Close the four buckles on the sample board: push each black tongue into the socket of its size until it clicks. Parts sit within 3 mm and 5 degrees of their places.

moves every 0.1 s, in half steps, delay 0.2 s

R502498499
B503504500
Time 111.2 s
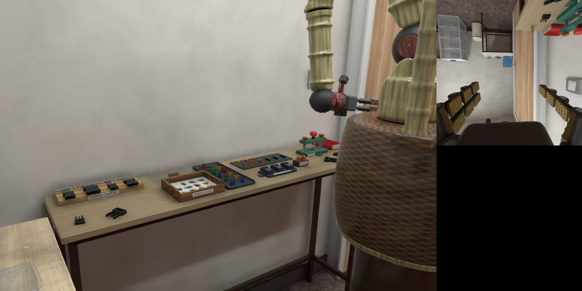C516 R638551580573515567432503573132e584436538

B509515500
B518528500
B525539500
B529545500
R496496495 B529546500
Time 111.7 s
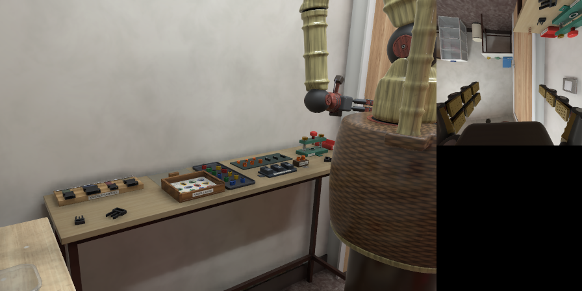C516 R630551578573516567432503573132e577436536

B526540501
B519529501
B509514500
hold
hold
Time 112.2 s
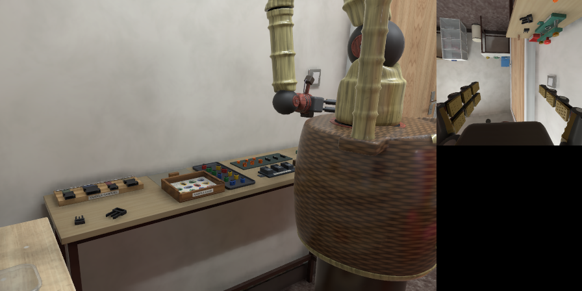C516 R605551571573515567432504573132e554436530

hold
hold
hold
hold
hold
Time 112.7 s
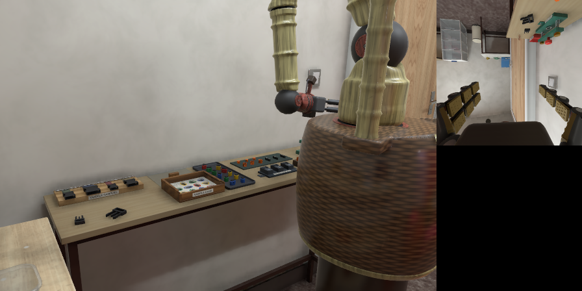C516 R607551571573515567432504573132e553436529

hold
hold
hold
R505498506507506506460
R509498514513514514460
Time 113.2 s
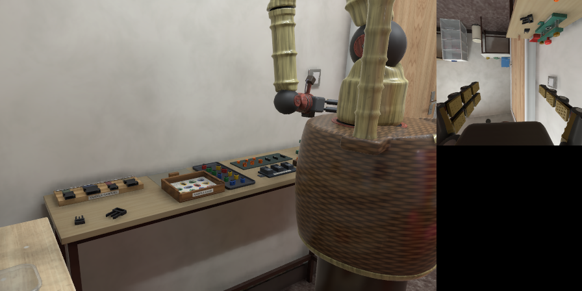C516 R607551571573515567432504573132e553436529

R516498525521522521460
R520498533528528527500
R525500539535534532460
R527500543537538536460
R527500543537540538460
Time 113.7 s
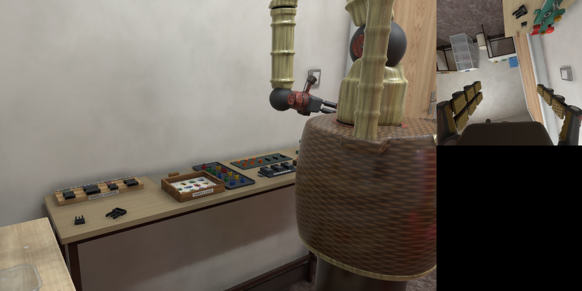C516 R610551577581517556447480582122e557435532

R525500544540540539460
R525500544540538539460
R525500544539538537460
R525500544539538537465
R523500544539540537500
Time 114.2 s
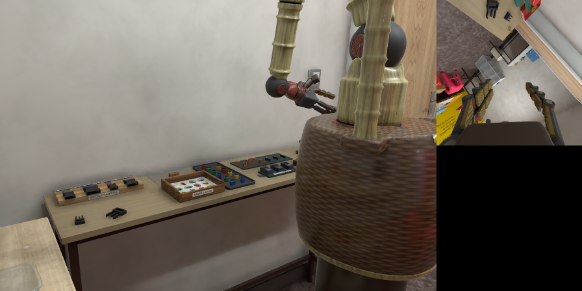C516 R616553588589528536486443581081e567432537

R522498543537540538500
R522498543539538537500
R524498542540538539500
R524500542540538539500
R523500544539538537500
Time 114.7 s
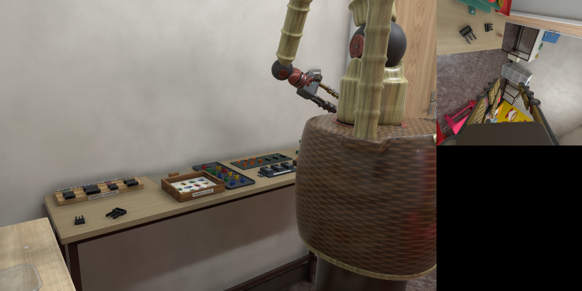C516 R622554601585551516538421549046e578428539

R522500543539538537500
R522500543539538537500
R523498544540538539500
R521498545540538539500
R521498545540540539500
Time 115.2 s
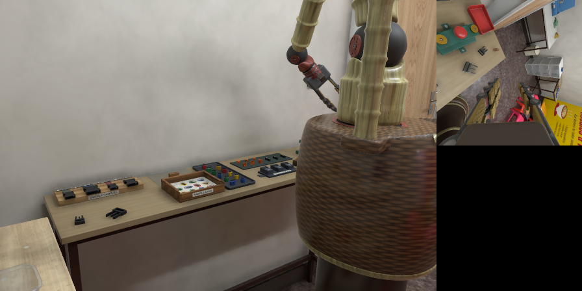C516 R628555613568572510572431502046e589424539

R521498545539540537500
R523498544539538537500
R522498543538536535500
R520498539536534534500
R516498534531530529500
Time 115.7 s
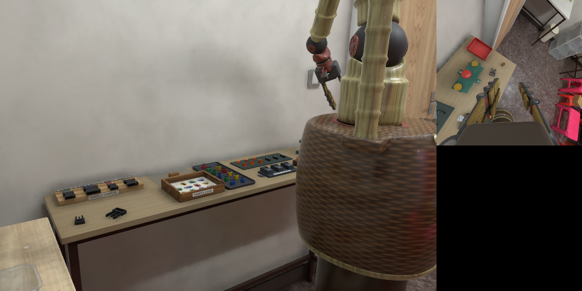C516 R634556626546587518582466454046e600422538

R514496529527526525500
R509498520520518519500
R508498512515512513500
R504498503
R502496499503502501500
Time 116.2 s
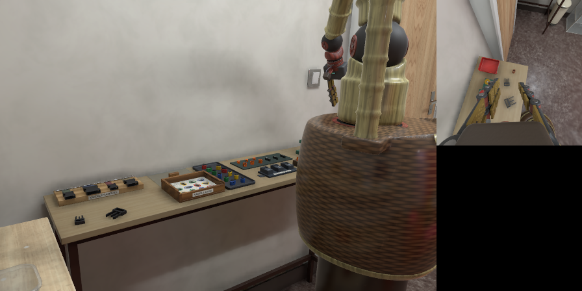C516 R638556635532590530573497431046e607422537

hold
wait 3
R499496494
R498494492
hold
R500494496
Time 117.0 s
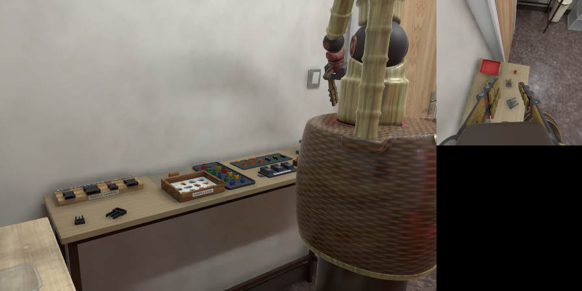C516 R638556635531590531571500430046e607422537

hold
hold
R501498497
R500504496e502510508
R500516496e501522506
R500532496e502536508
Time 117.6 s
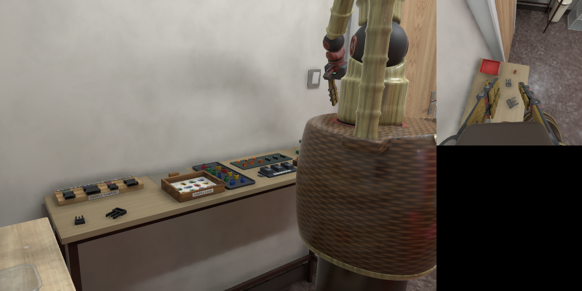C516 R638556635531590531571499430046e607422536

R500544496e501546511
R501540497e502544508
R501536497e501542506
R501530497e500538504
R500530496e500538504
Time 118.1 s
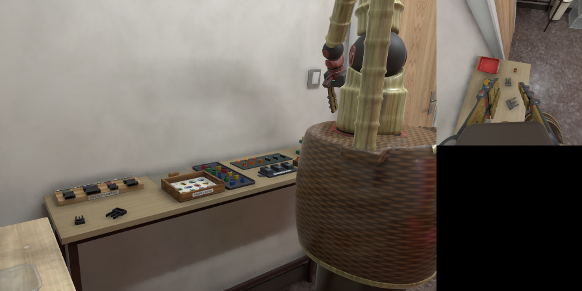C516 R638565634531590531571499430046e608430537

R498530496e500538504
R498530496e500538504
R501530497e501538506
R501528497e501536506
R501526497e500534504
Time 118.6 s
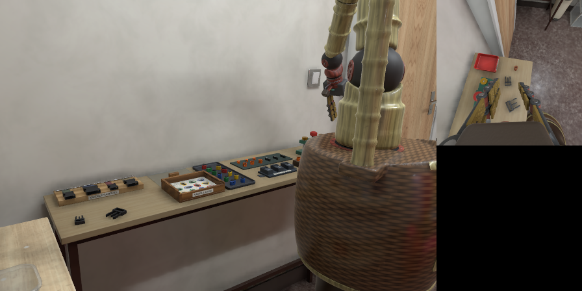C516 R638574634531590531571499430046e607439537

R501528497e500536504
R500530496e501538506
R500528496e500536504
R499526498e500534504
R499526498e501536506
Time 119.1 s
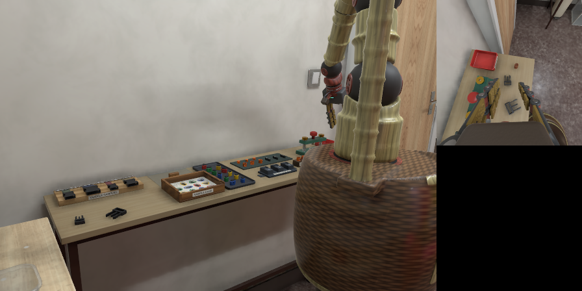C516 R638581634531590531571499430046e608447537

R499526498e500534504
R501526497e500534504
R501526497e500534504
R500528496e502536504
R500524496e501534502
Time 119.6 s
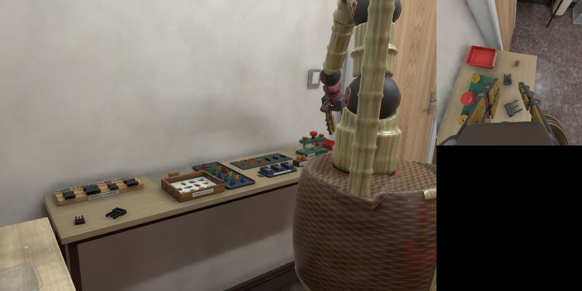C516 R638590635531590531571499430046e607455537

R500514496e500528500
R499502498
hold
Re501504506
R501498497
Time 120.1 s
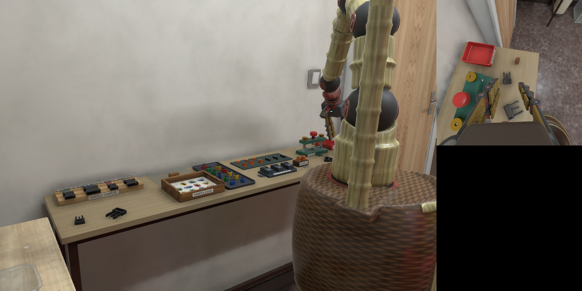C516 R638596634531590531571499430046e607461536

hold
R502504499501500502500
R502518504497500504500
R502534510494500507500
R502546514493500508500
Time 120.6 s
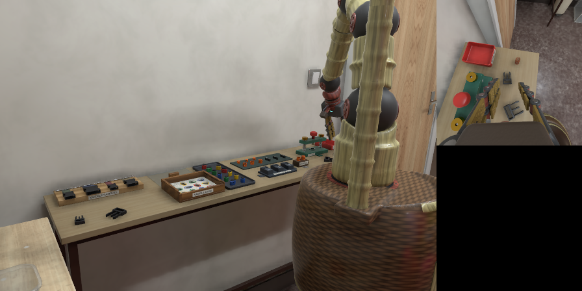C516 R638596635531590531571500430046e608462536

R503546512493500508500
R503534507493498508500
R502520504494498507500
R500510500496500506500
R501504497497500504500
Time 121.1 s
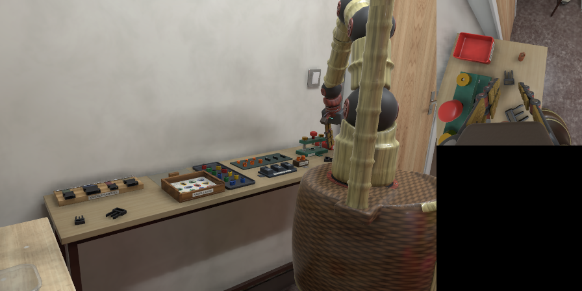C516 R639607638525594525572500430046e611468545

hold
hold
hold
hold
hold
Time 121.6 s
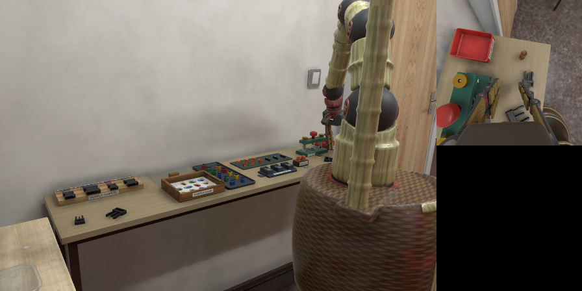C516 R639609638522595523572500430046e612470547

hold
R506496489500504500500
R514494478500506500500
R522490467500508500500
R528488460500510500500
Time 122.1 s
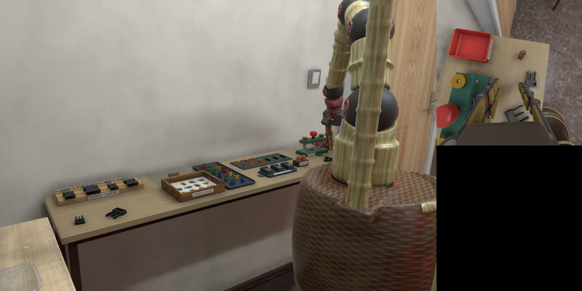C516 R639609637523595522570500429046e612469547

R527492459500510500500
R524496467500510500500
R518504476498510501500
R513504490498510501500
R506504495500508500500
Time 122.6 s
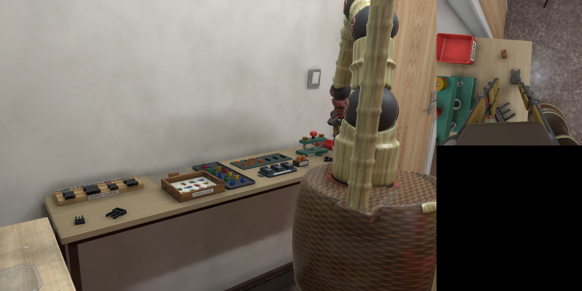C516 R646608629524595520564500423046e614466543

R503500496500506500500
R500498496
hold
R499498498
hold
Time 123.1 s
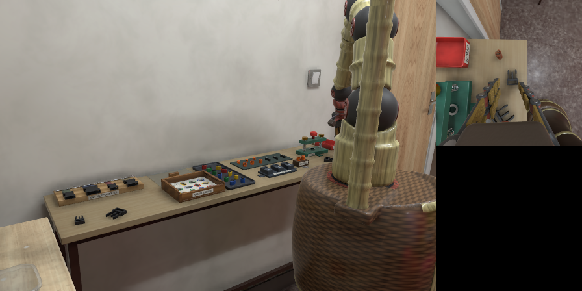C516 R647609628525595518560500420046e615467543

hold
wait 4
R507506492
R515516489502502499500
R517524490
R514522496500502500460
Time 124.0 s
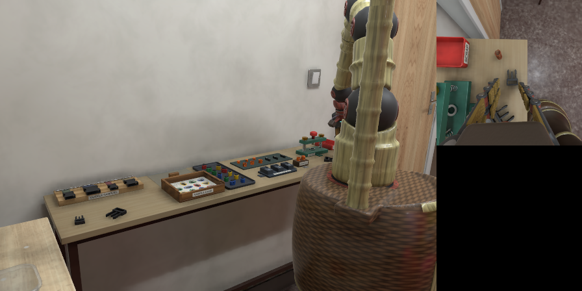C516 R648610628525595518560500420046e615468544

R506514499499500498460
R502506499501500497460
R499498498502500499500
R501496497
R501496497500500500460
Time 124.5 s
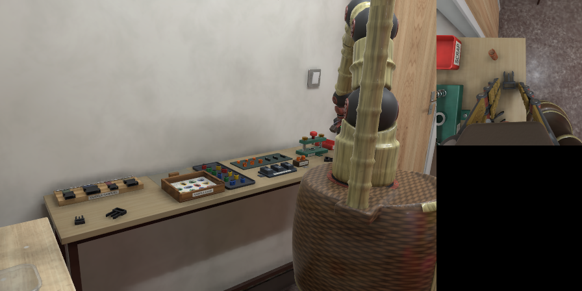C516 R650615627526595518559499419044e617471545

hold
hold
hold
hold
R501496497
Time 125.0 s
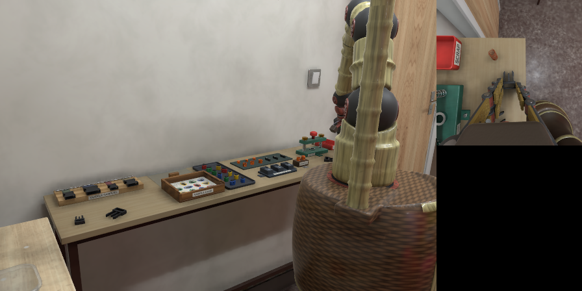C516 R650615627526595518559499419031e617471545

hold
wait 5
R499484498
R499472498
R499452498500496500500
R498438496501492502500
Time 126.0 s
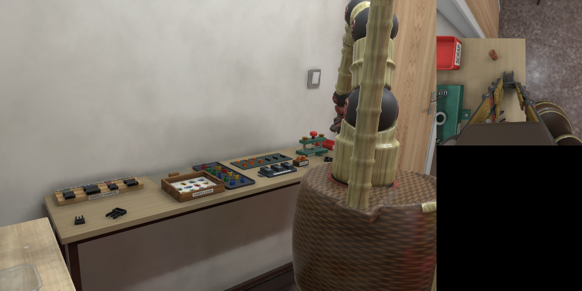C516 R650614627526595519559499420031e617471545

R497420495506488499500
R486408489510484498500
R450404468512482497500
R408412444507480497500
R374444424502478499500
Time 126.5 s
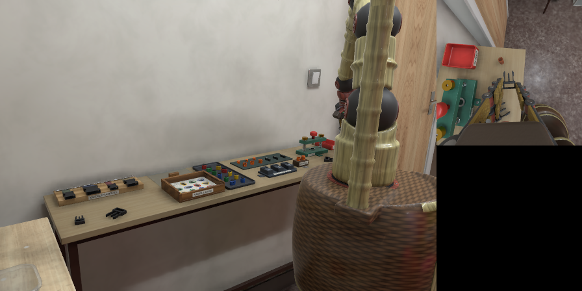C516 R649598627525594525566502425031e615460536

R356478415496478502500
R350500411493478503500
R350502411490478502500
R350502411490478502500
R349500409493478503500
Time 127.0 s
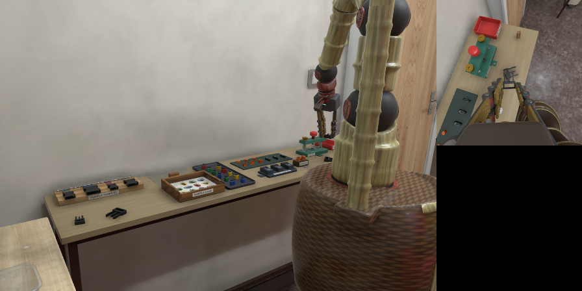C516 R614586607520593531580503440031e601447514

R349500407495478503500
R349500407497478504500
R349502409497478504500
R349502409497478504500
R348500410497478504500
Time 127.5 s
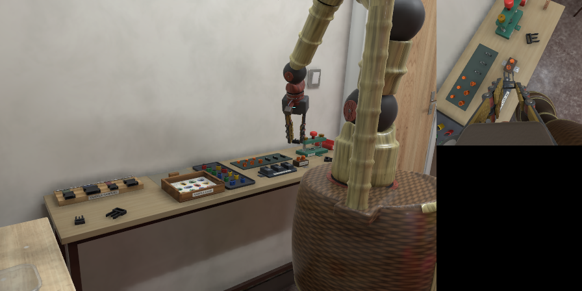C516 R576586584515594531590500457031e591443498

R349500409500478504500
R349500409501478506500
R349502409502476508500
R348500410502476508500
R350500411502476510500
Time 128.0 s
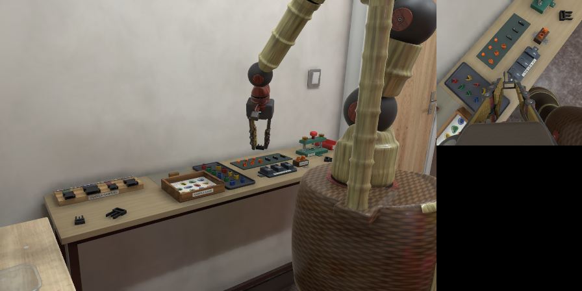C516 R542586564508593535596502473031e583444488

R350500411501478511500
R350500411501478513500
R348500412502478514500
R349500409504476514500
R349498409502476514500
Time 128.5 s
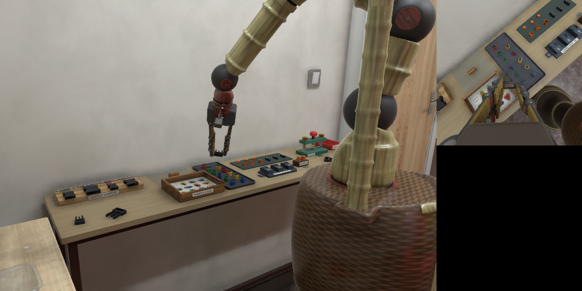C516 R499586539493592539599509494031e573447483

R350498411502476514500
R350498411501476513500
R350498411501478511500
R350498411501478511500
R350498411501476511500
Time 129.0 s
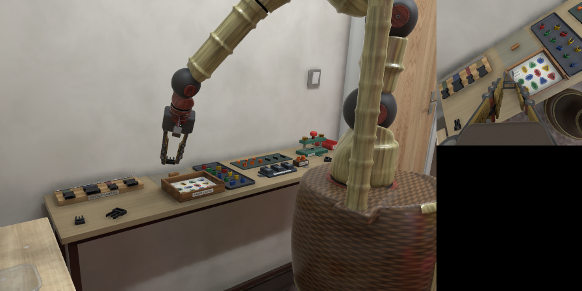C516 R460586517477589539597519515031e556454478

R350498411500476504500
R355500411498478496500
R365508413497478488500
R376518419497480484500
R401532429498480481500
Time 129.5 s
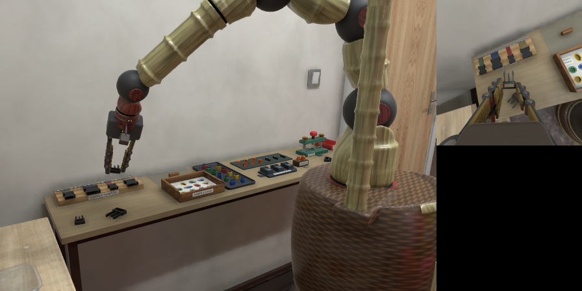C516 R422586494470589534593519533031e534464471

R431548442497478479500
R458556462498478481500
R473554480499480483500
R484544494499486489500
R491530504498490496500
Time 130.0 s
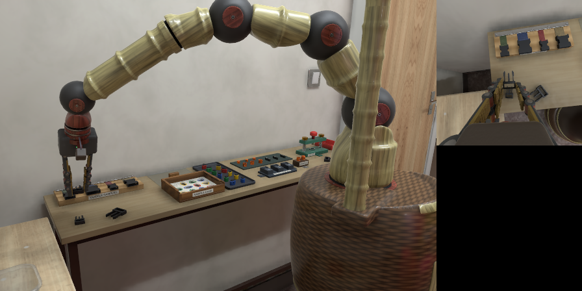C516 R402597479481594528587503549031e511482465

R494516507
R499504507
R502500504
hold
R502498499
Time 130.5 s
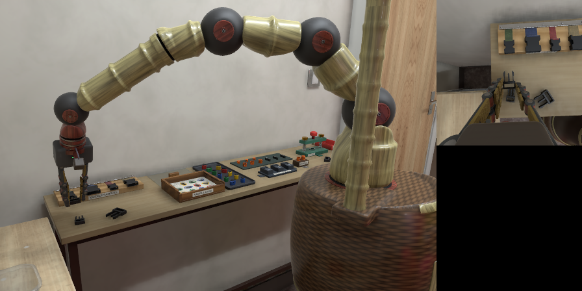C516 R399604480483595526584500554031e506490466

hold
hold
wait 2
R506496504
hold
R505494502
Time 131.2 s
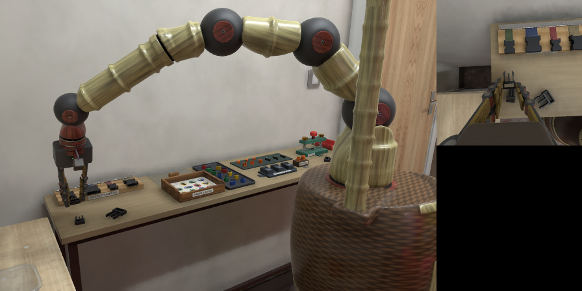C516 R399604480483595526584500554031e506490466

R504494500
hold
R503498501
R499502507
R496510515
R490520527
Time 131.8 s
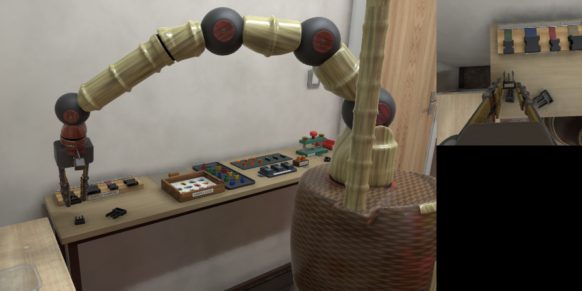C516 R399604481483595526584500554031e506490466

R486524535
R487518533
R491508524
R495498513
R499494507
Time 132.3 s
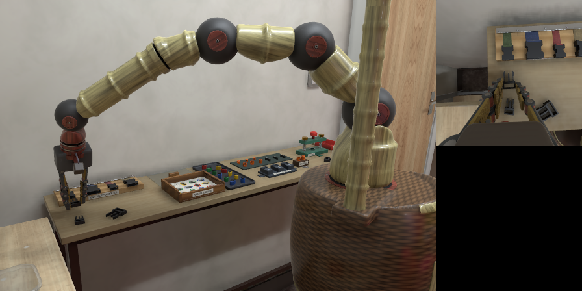C516 R396610487483595526584500554031e502495469

hold
hold
R503496501
hold
hold
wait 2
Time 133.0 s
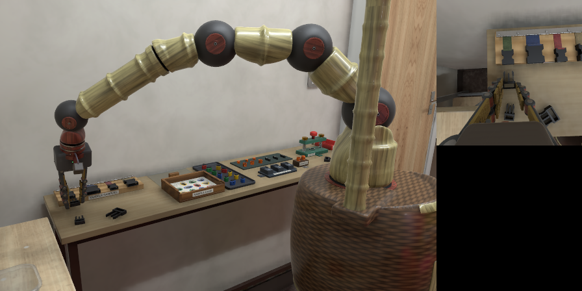C516 R395610489483595526584500554031e502496470

hold
R496496511502500499500
R490496520
R490496520
R494498516501500502500
R496494511
R500494509
R501494506
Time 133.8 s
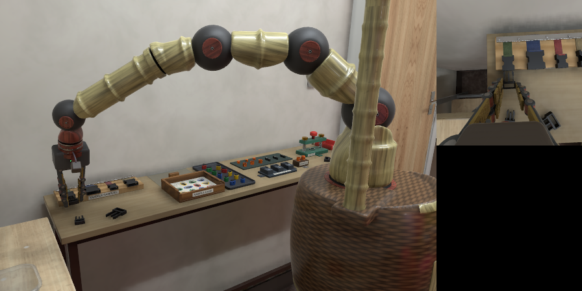C516 R392610492484595527584499554031e500499472

hold
R503496501
hold
R503496501
R499496507
R494496516
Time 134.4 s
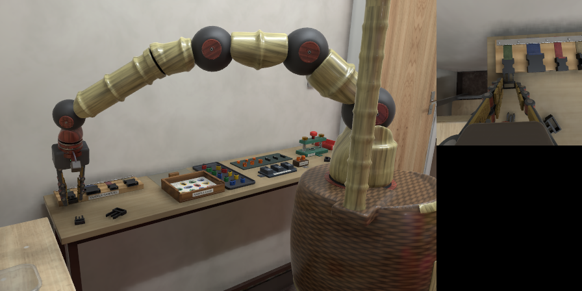C516 R391610494483595527584500554031e500499473

R490496520
R490496520
R491494519
R492494517
R492494517
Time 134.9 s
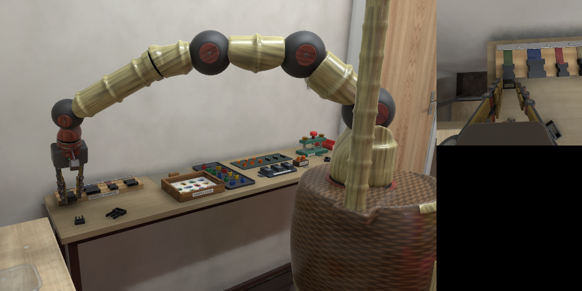C516 R389610498483595527584500554031e498502474

R490494520
hold
hold
R495494509
R501494502
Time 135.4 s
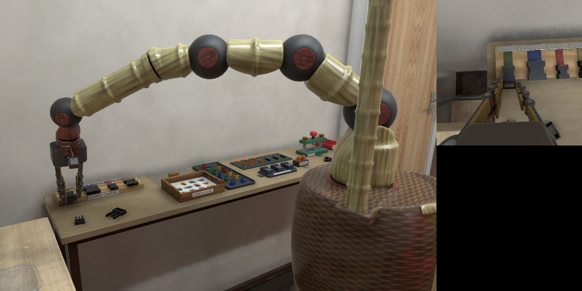C516 R388610498485595525584499554031e497505476

R504494498
R507494497504500503513
hold
R505494497
hold
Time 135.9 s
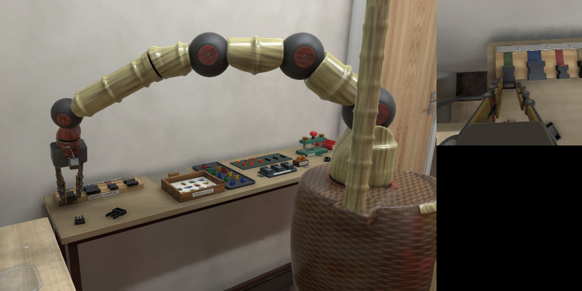C516 R389610498483595526584499554031e498503475

hold
hold
hold
hold
R504496500
